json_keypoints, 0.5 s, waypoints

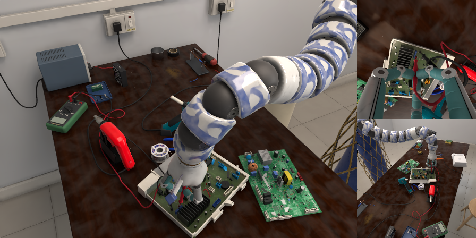R 803 -61 859, 4 -14 -99, 17 -97 15, 5, tips 0 -13 132, 9 3 132, -8 5 132. Camera 994 320 1492, -31 -67 -67, -91 42 0
{"arm": {"points": [798.4, -43.4, 977.9, 801.0, -48.5, 857.4, 805.2, -72.9, 861.1], "thumb": [0.0, -13.1, 132.0], "index": [8.7, 3.1, 132.2], "middle": [-7.6, 5.0, 132.0]}}

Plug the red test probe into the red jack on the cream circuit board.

{"arm": {"points": [798.2, -43.2, 975.9, 800.1, -51.1, 855.8, 806.0, -70.0, 858.8], "thumb": [0.0, -5.4, 127.0], "index": [-2.3, -0.9, 125.2], "middle": [0.3, -2.2, 125.0]}}
